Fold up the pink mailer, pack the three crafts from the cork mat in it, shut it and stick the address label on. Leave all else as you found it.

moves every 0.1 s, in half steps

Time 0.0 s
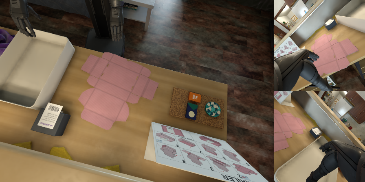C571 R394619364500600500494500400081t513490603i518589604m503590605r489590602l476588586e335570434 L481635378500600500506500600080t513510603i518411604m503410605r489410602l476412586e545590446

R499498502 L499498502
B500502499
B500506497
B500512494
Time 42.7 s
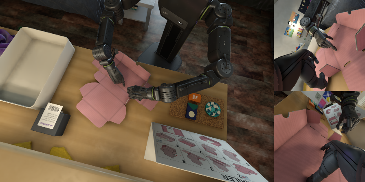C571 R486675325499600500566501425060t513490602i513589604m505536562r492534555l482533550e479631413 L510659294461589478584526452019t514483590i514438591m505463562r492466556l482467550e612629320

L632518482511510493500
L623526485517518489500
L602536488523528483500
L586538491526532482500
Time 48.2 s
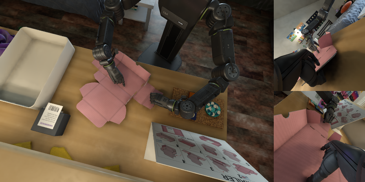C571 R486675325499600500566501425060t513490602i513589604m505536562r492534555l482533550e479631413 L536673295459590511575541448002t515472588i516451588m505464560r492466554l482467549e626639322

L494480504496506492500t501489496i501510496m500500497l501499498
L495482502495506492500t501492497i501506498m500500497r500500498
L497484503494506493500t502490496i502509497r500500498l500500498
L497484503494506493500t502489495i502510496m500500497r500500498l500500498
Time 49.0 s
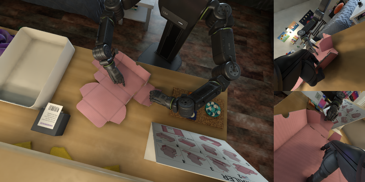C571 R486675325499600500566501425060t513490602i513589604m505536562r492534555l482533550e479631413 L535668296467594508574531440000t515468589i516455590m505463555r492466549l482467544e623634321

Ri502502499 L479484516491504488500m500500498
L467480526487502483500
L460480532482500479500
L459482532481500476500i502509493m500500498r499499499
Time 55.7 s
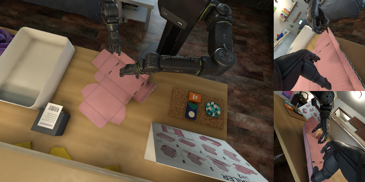C571 R486656363503597477517477404029t513510591i513569592m505536562r492534555l482532550e460624466 L502662326497599489594499465074t513504605i517419607m503416606r489415602l477417589e599614322

L491586497509504499500
R507502509 L499568497504500499500
L503552499
L503530499
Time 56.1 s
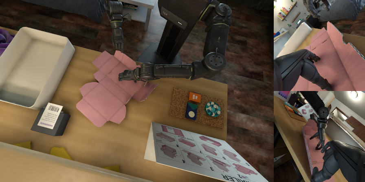C571 R489657367504597476514476404031t513509591i513569591m505536563r492534556l482532550e461625471 L500674326497600493593500464076t513506605i517419607m503416605r489415602l477417588e596621322

Li500494498
L503520499t500494501i501497499m501502500
Lt501489502i501500500m501503501
hold
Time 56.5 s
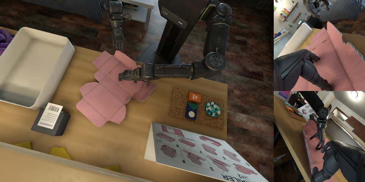C571 R489657367504597476514476404031t513509591i513569591m505536563r492534556l482532550e461625470 L500674326496600493593501464076t512506605i517419607m503416605r489415602l477417588e596621322

Lt500490502
Lt500492502i500499500m500502501
R501500498
R499502496
Lt501490502i500501500m500503501
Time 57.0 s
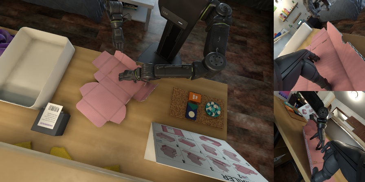C571 R489657367504597476514476404031t513509591i513569591m505536563r492534556l482532550e461625470 L501674326496600493593501464075t512505605i517418606m503415605r489415602l477417588e596622322

Lt501489502
hold
Lt501490502
Lt501491502
R501510498 Lt501493501i500501500
R501536498500502500500
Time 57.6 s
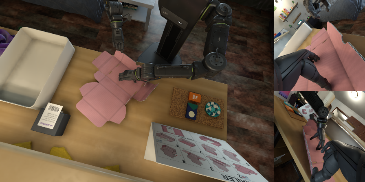C571 R489658366504597476514476404031t513509591i513569591m505536563r492534556l482532550e461625470 L501674326496600493593502464075t512504605i517417606m503415605r489415602l477417588e596622322

R499560497 Lt501494501i501500500m501502501
R493570491500500500500 Lt501495501
R481562482500496500500 Lt501496501i501499500
R465540468500492500500 Lt500497501i500498500m500501501
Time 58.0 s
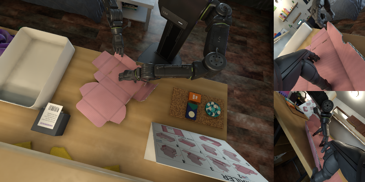C571 R488668365504597476514476404031t513509591i513569591m505536563r492534556l482532550e461629469 L500674326496600493593501464076t512505605i517417606m503415605r489415602l477417588e596622322

R454522456500490500500e498498465 Lt500498500m500501500
R451508448
R457502442499494502500 Lt501495501i500499500m500501501
R470496436499492502500t499500500
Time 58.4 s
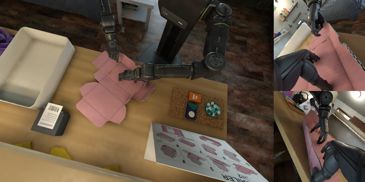C571 R480671357505597477519476405031t513509591i513569591m505536563r492534556l482532550e461629462 L500674326496600493593501464076t512506604i517417606m503416605r489415602l477417588e596622322

R488492434499484502500 Lt501496501
R509486435500476500500t498500499 Lt501497501i501498500
R529482443500470500500
R549480454498466499500
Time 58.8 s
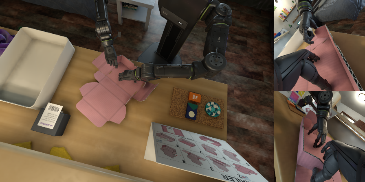C571 R481669346508597478531476408032t512509591i513569591m505536563r492534556l482532550e462630451 L500674326496600493593501464076t512505605i517418606m503416605r489415602l477417588e596622322

R560484469498464499500t499501499 Lt501495501i500499500
R568490482500464500500 Lt500492502i501500500m500502501
R570496496500468500500t501501500
R570498506500476500500e505498481 Li500501500
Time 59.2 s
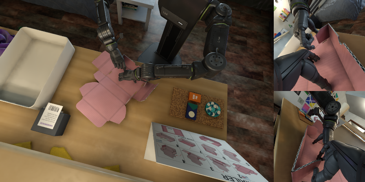C571 R492667342512597479549476416031t511510591i513569591m505536563r492534556l482532550e464632443 L500674326496600493593501464076t512505605i517417606m503416605r489415602l477417588e596622322

R559500513500484500500 Lt501492501
R539500510
R509500503500498500500t502504500i501496500 Lt501493501
R476498491500504500500t502505500i501495500 Lt501494501i501500500
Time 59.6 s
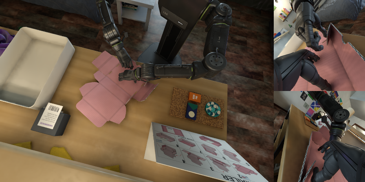C571 R499666344513597480555476420030t512510591i513569591m505536563r492534556l482532550e464631442 L500674326496600493593501464076t512505605i517417606m503415605r489415602l477417588e596621322

R456488486500508500500i500495500 Lt501496501m500501501
R455462488t501504500i500495500 Lt501497501i501499500
R456442492497504501500i500497500 Lt501498501
R442436496493500508500t500499500 Li500498500
